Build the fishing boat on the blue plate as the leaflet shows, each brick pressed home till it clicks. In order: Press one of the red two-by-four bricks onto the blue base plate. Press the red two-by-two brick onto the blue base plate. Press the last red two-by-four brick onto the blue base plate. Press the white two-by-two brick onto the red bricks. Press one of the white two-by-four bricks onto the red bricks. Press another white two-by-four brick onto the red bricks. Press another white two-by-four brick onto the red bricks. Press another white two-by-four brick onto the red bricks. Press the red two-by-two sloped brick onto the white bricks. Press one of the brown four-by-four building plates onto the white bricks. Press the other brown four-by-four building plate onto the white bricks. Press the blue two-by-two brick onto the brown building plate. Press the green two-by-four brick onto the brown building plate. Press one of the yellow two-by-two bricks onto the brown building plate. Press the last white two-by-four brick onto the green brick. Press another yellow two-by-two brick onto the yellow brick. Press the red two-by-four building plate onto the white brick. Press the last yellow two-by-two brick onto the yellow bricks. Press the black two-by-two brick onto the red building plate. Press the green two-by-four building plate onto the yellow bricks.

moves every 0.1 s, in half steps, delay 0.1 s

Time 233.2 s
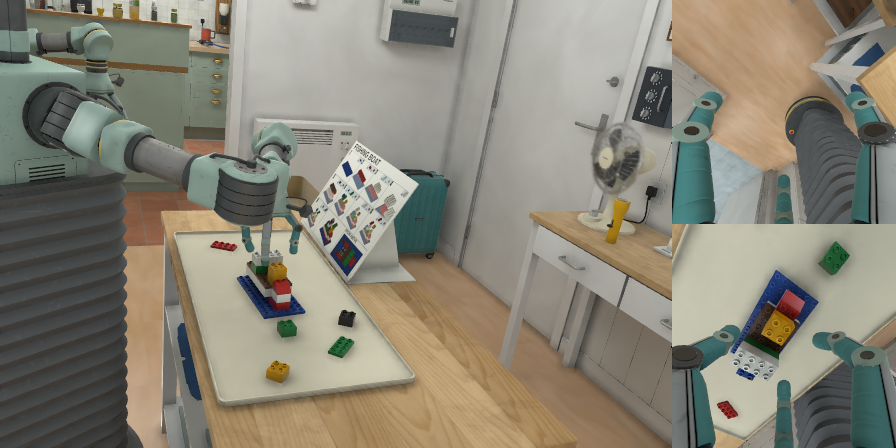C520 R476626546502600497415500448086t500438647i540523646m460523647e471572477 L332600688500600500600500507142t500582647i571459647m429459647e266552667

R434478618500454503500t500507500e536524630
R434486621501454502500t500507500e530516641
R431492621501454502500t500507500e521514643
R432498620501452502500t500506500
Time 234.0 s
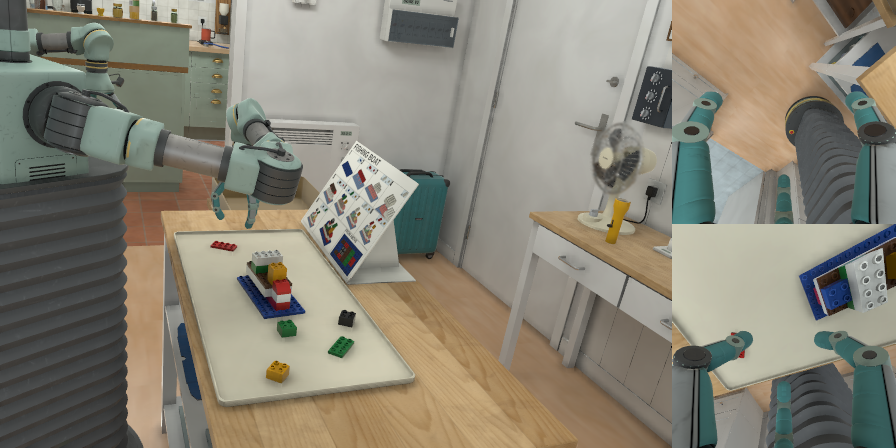C520 R455623587501600499454499411079t500452647i541523646m459523646e479576520 L332600688500600500600500507142t500582647i571459647m429459647e266552667

R440544610503456500500
R446562598503460500500
R457578571501470502500
R473584543501482502500
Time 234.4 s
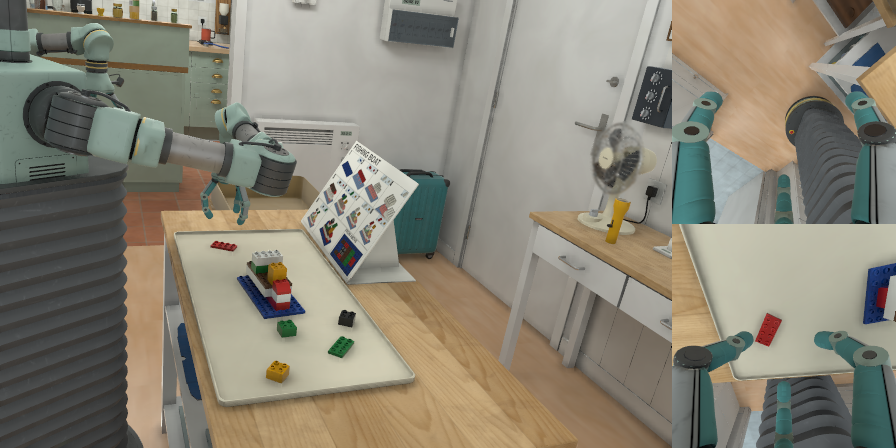C520 R444633607500600499479499402078t500453647i541523646m459523646e473581544 L332600688500600500600500507142t500582647i571459647m429459647e266552667

R490574519e479556515
R498556504503498500500
R499532498
hold
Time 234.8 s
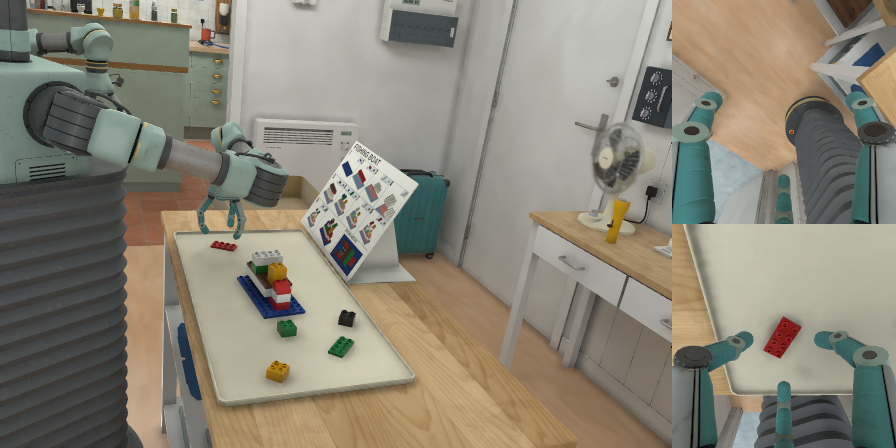C520 R443643610500600500483500402078t500453647i541523646m459523646e471588545 L332600688500600500600500507142t500582647i571459647m429459647e266552667

R500502497
hold
hold
R500498497
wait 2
R502498496
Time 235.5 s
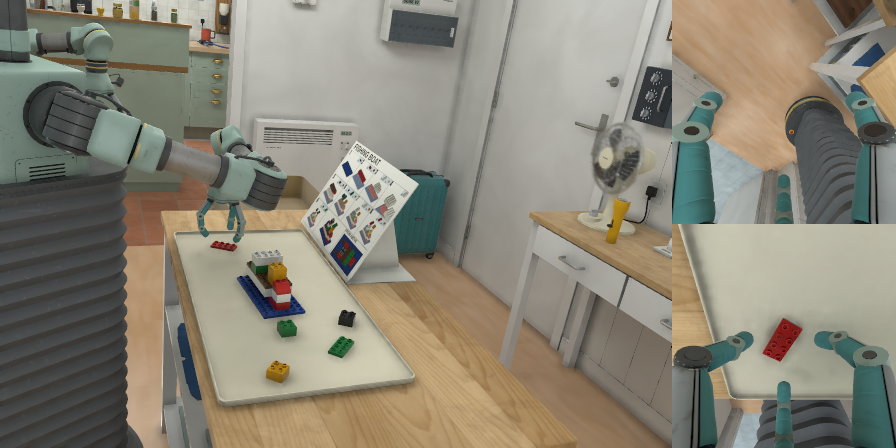C520 R443644610500600500482500402078t500453647i541523646m459523646e470589545 L332600688500600500600500507142t500582647i571459647m429459647e266552667

hold
hold
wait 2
Rt500516500i490495501m510494501
Ri491495501m509495501
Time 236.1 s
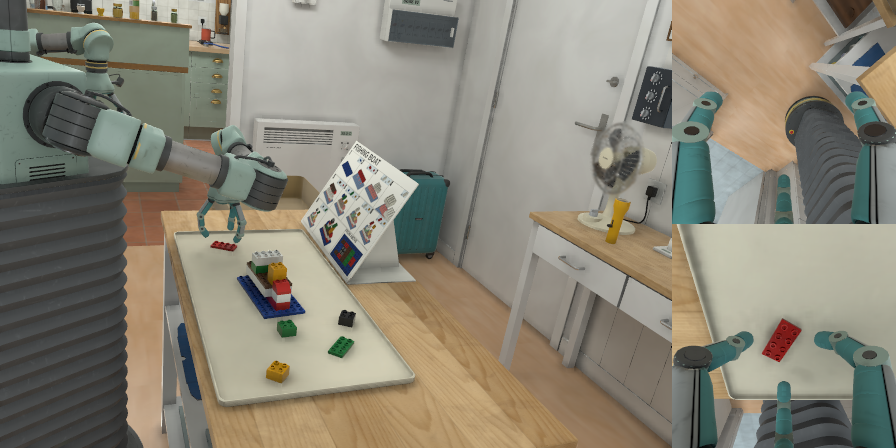C520 R443644609500600500483500402078t500453647i541523646m459523646e471589544 L332600688500600500600500507142t500582647i571459647m429459647e266552667

Rt500516500i491495501m509495501
Rt500509499i491495500m510495500
Rt500505500i490494500m510494500
Ri490494499m510494499
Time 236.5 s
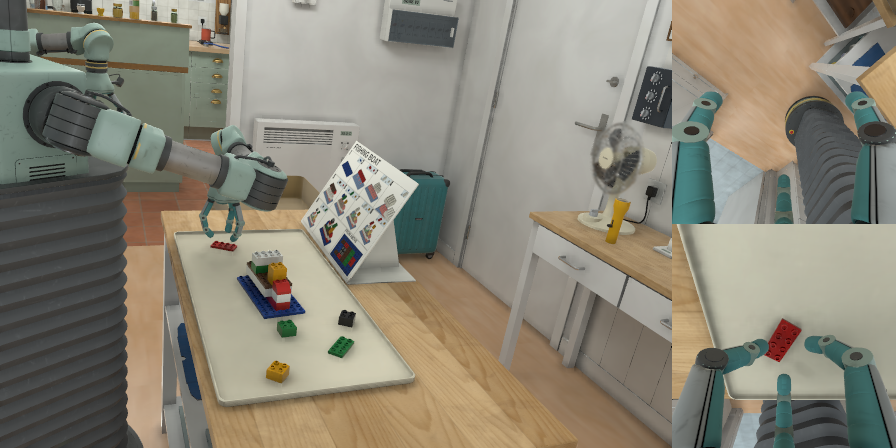C520 R443644609500600500482500402044t500473646i527516647m473516647e471589544 L332600688500600500600500507142t500582647i571459647m429459647e266552667

Ri492496499m507496499
hold
Ri498499500
hold
hold
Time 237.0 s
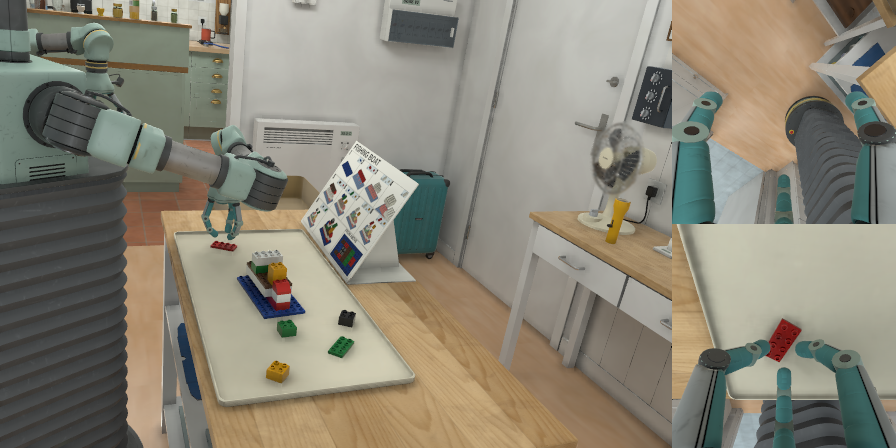C520 R443644609500600500482500402033t500473647i520512647m480512647e471589544 L332600688500600500600500507142t500582647i571459647m429459647e266552667

R499516496
R497532497
R499540496
R497534497
R500520497
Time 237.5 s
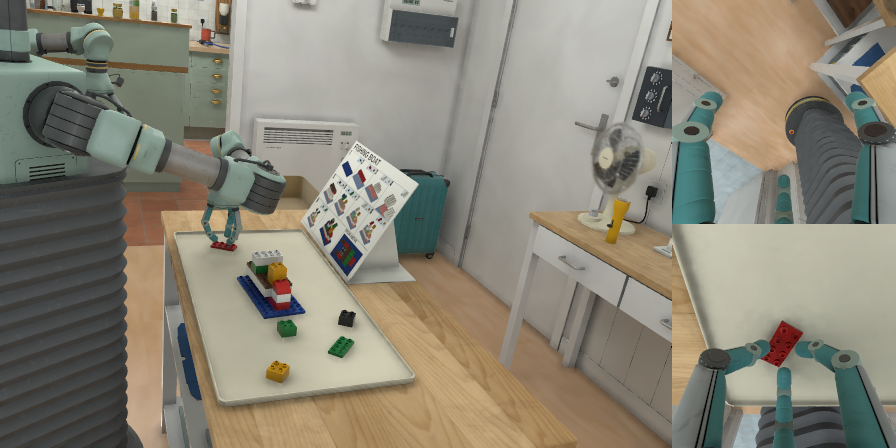C520 R443649609500600500482500402033t500473647i520512647m480512647e470592544 L332600688500600500600500507142t500582647i571459647m429459647e266552667

hold
hold
R500500497i500499500
Rm501499500
Ri500498500
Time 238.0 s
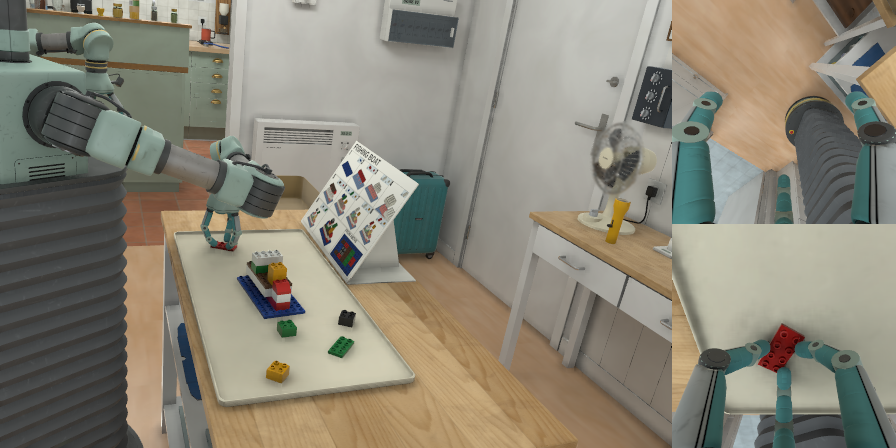C520 R443651609500600500483500402032t500473647i520512647m480511646e469593544 L332600688500600500600500507142t500582647i571459647m429459647e266552667

Rt500506500i496497500m504498500
Rm504498500
Rt500506500i496498500m504498500
Rt500506500i496498500m504498500
Rt500506500i496498500m504498500
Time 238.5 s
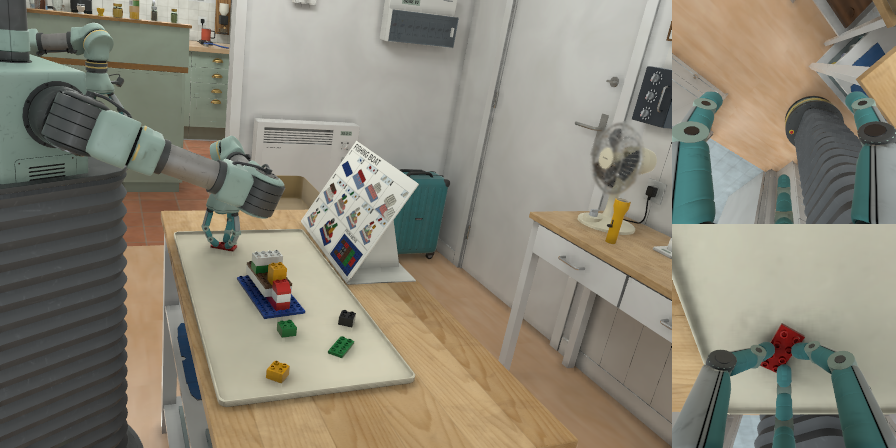C520 R443651609500600500483500402022t500479647i516509646m484509646e469593544 L332600688500600500600500507142t500582647i571459647m429459647e266552667

Rt500501499i496498500m504497500
Rt500505498i496498498m503497498
Rt500507497i493496496m507496496
Ri493496496m507496496
Rt500505498
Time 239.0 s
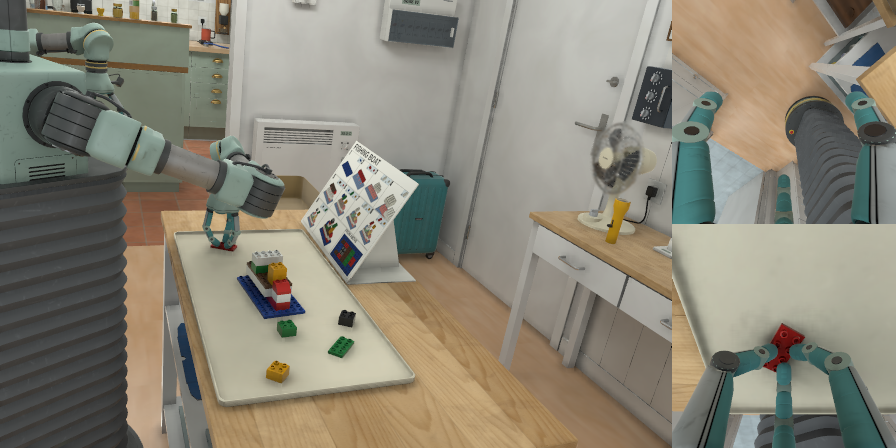C520 R443651609500600500483500402015t500484646i513508646m487508646e469593544 L332600688500600500600500507142t500582647i571459647m429459647e266552667

Rt500506498i494496497m506496497
Rt500507497i493495496m507495496
Ri492494496m509495496
Rt500508496i490494495m510494495
hold
Rt500510495i488493493m512493493
hold
Rt500512494i486491492m514492492
R500498497i485491491m515491491
R500482497t500513493i484490490m516490490
R502462496
R505432493500498500500t500515492i482489489m518489489
R509412485500496500500t500516492i481489488m519489488
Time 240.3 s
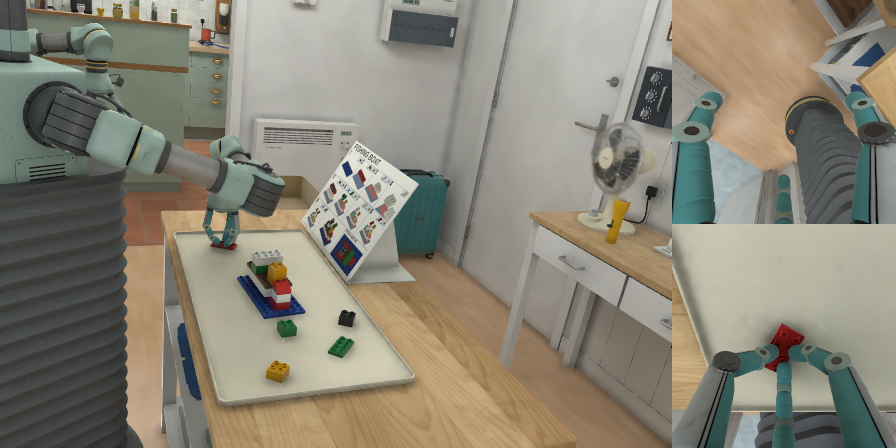C520 R443648609500600500482500402014t500484646i512508646m487508646e470590544 L332600688500600500600500507142t500582647i571459647m429459647e266552667

R518402468500488500500
R531402446500482500500t500516491i481488487m520488487
R547416425500476500500
R558432409500470500500
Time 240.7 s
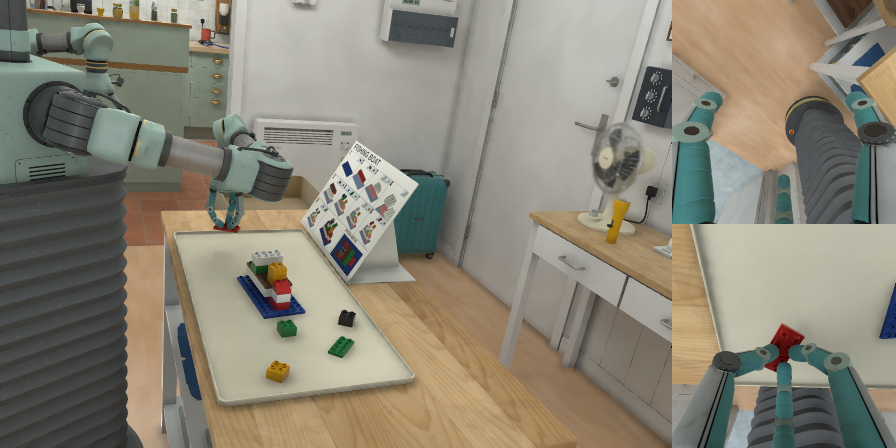C520 R445634605500600500488500401014t500484646i512508646m488508646e474582541 L332600688500600500600500507142t500582647i571459647m429459647e266552667

R564452399500466500500
R566464394500464500500e522466381
R568474393500464500500e514474378
R568480393500464500500
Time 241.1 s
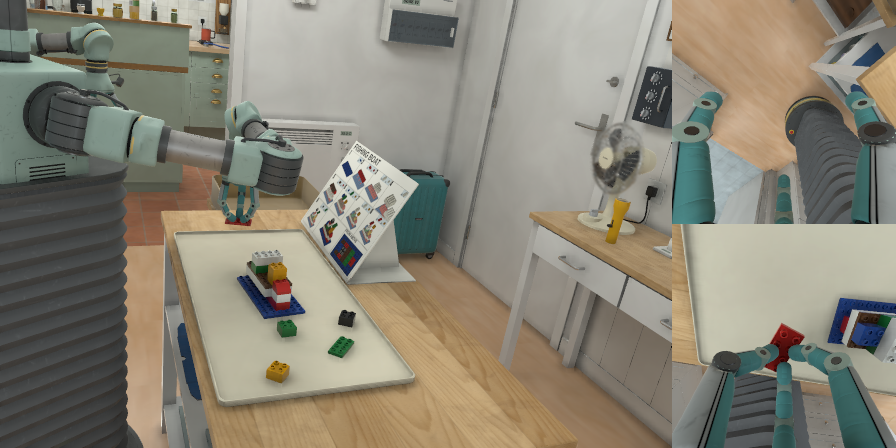C520 R455625590501600501506501400014t500484646i512508646m488508646e479573524 L332600688500600500600500507142t500582647i571459647m429459647e266552667

R569486392500464500500
R568490393500464500500
R563496400499466498500
R556498411499470498500
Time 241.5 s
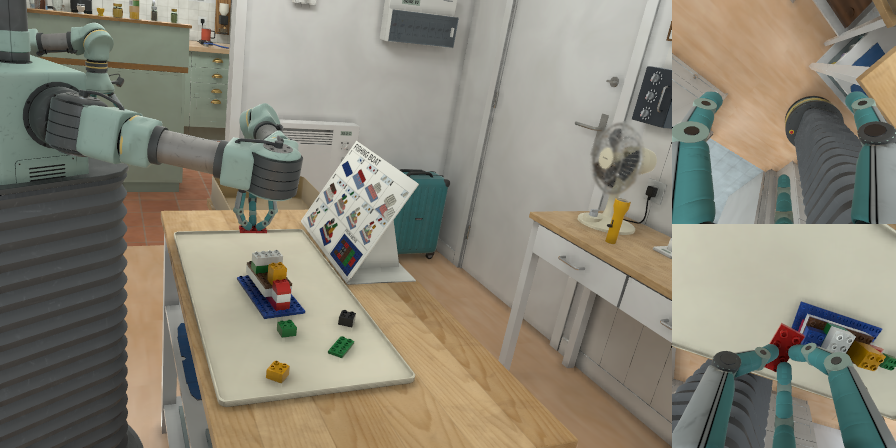C520 R467622572500600501527501404014t500484646i512508646m488508646e479569502 L332600688500600500600500507142t500582647i571459647m429459647e266552667

R546502427499474498500
R537504441500480500500
R524510460500486500500
R514514476
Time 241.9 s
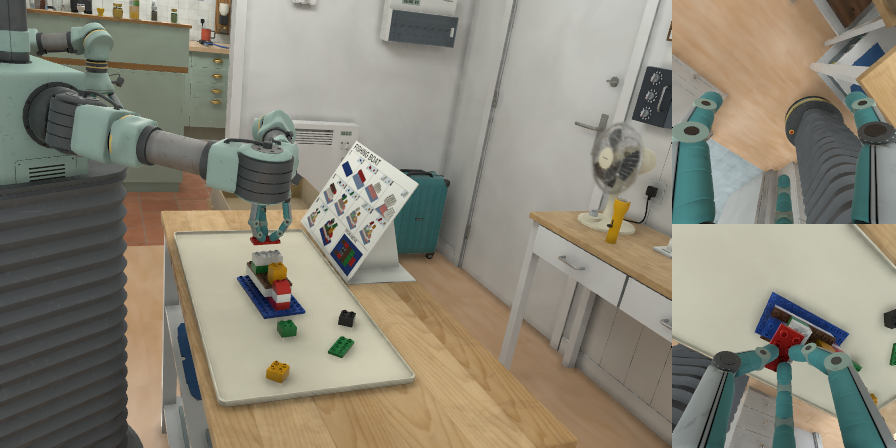C520 R476623559501600501542501409014t500484646i512508646m488508646e476566488 L332600688500600500600500507142t500582647i571459647m429459647e266552667

R506514488
R501512494
hold
R499502498
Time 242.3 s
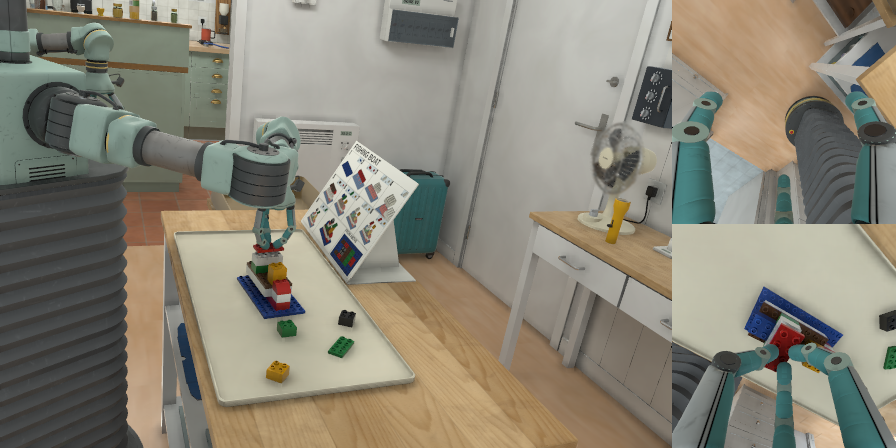C520 R477626556500600501545501410014t500484646i512508646m488508646e475567485 L332600688500600500600500507142t500582647i571459647m429459647e266552667

hold
hold
R497504500
R498508501497500500500
R498512501
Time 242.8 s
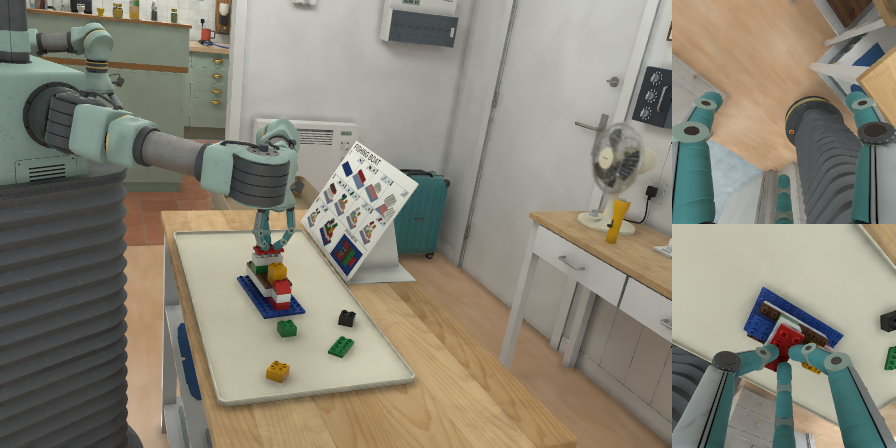C520 R477626556501600501544500410014t500484646i512508646m488508646e475567485 L332600688500600500600500507142t500582647i571459647m429459647e266552667

R498510501
R499506498
hold
R499504498
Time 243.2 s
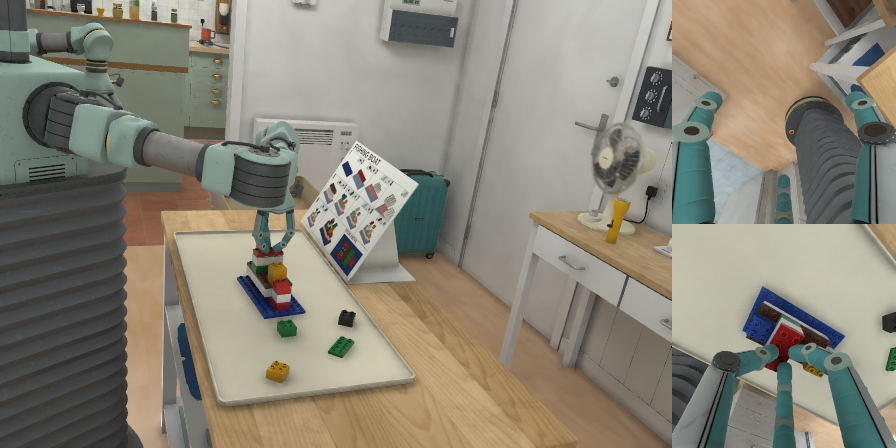C520 R477628556501600500545499410014t500484646i512508646m488508646e476567486 L332600688500600500600500507142t500582647i571459647m429459647e266552667

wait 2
R499508498t500514493i483490489m517489489
R500514497499500498500t500513494i484491491m515490491
R499520496t500512494i486491491m514491491
R501526494t500511495i487492492m513491492
R499532493i487492493m512492493
R501532492t500510495i488492493
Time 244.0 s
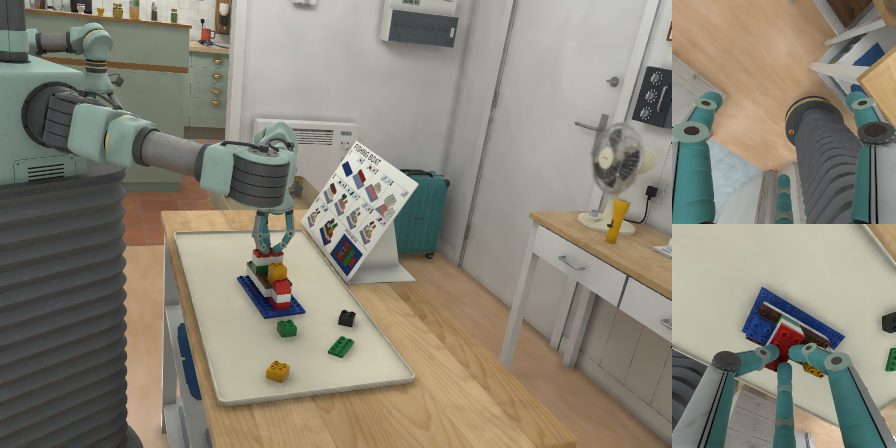C520 R477629556502600500544499410014t500484646i513508646m488508645e476568486 L332600688500600500600500507142t500582647i571459647m429459647e266552667

R501532492t500510496i488493494
R499532493497500503500m511493494
Rt500510496
Ri489494495m511493495
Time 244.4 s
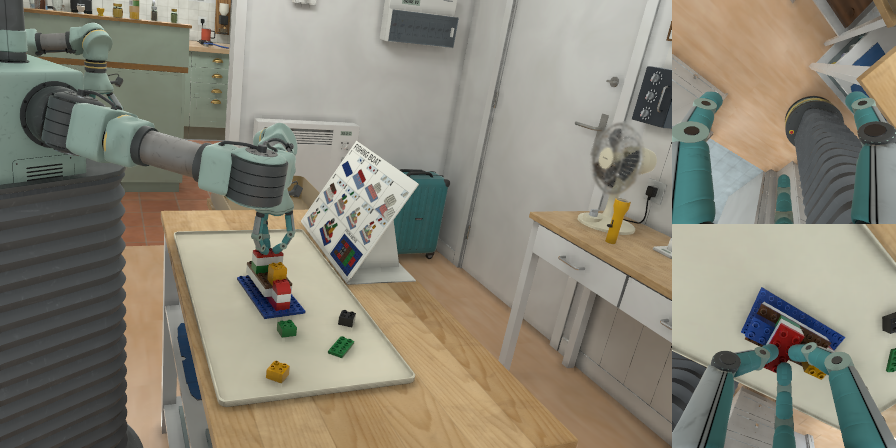C520 R477629556502600500544499410014t500484646i513507645m488508645e475568486 L332600688500600500600500507142t500582647i571459647m429459647e266552667

hold
hold
R500514497
R500498500
R500496500
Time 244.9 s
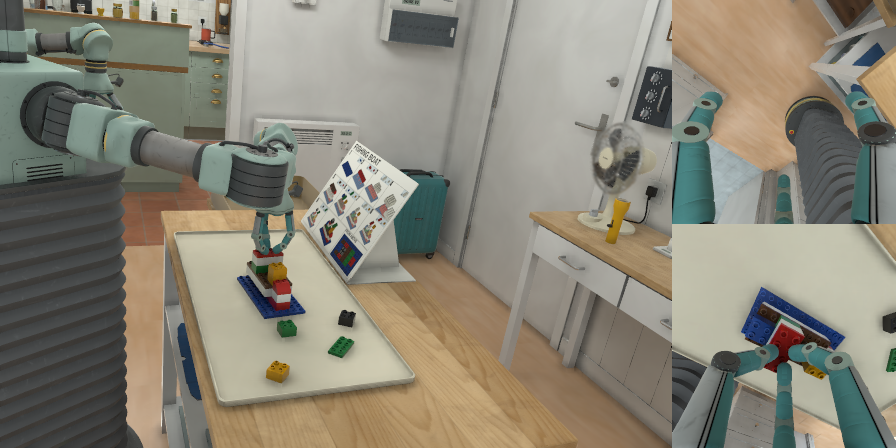C520 R477629556502600499544499410014t500484646i513507645m488508645e476568486 L332600688500600500600500507142t500582647i571459647m429459647e266552667

R500496500501500502500
R499496498
hold
hold
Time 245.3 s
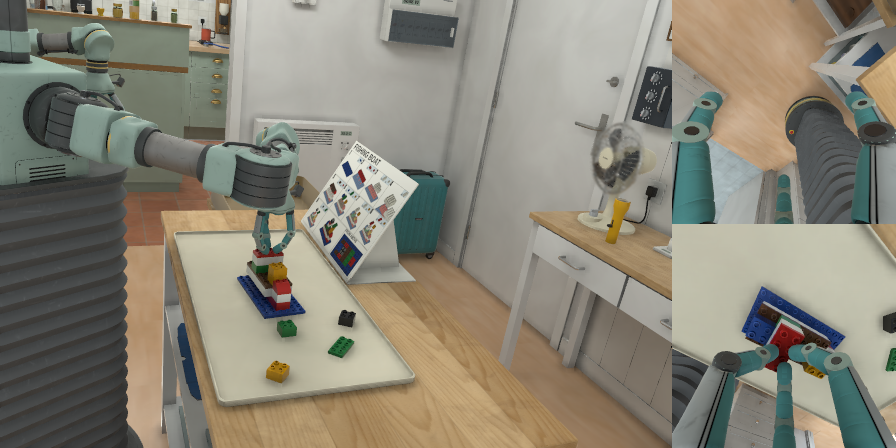C520 R477628556501600499545499410014t500484646i512508646m488508646e476568486 L332600688500600500600500507142t500582647i571459647m429459647e266552667

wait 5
Rt500507496i491495495m509494495
Rt500500498i499499498m500499498
Rt500491500i508505500m491504500
Rt500488501i512507501m488506501
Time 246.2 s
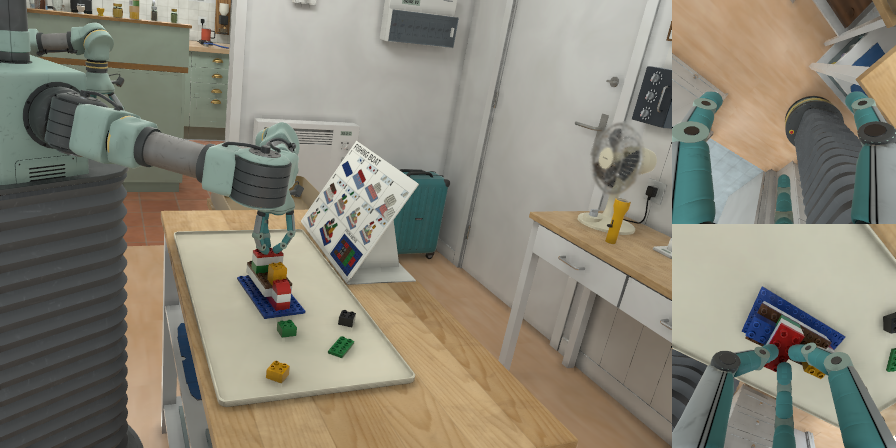C520 R477628556501600499544499410015t500483646i513507645m487508645e476568486 L332600688500600500600500507142t500582647i571459647m429459647e266552667

Rm489507502
Rm494504501
hold
Ri501500500
